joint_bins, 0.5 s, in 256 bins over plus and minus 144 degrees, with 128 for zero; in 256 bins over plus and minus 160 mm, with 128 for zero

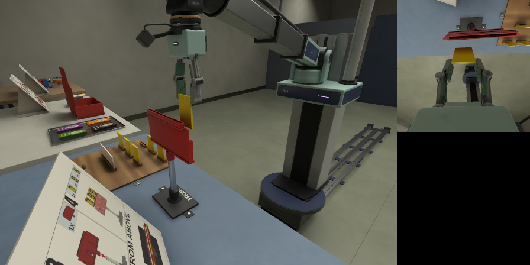R joints -9 102 263 265 0 -102 9, 1005 152 315, 0 0 -100, 0 -100 0, 47. Torso joints 658. Camera 1286 540 419, -57 -72 -39, -78 63 -3

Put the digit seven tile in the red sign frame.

128 128 132 132 128 128 128 98 128
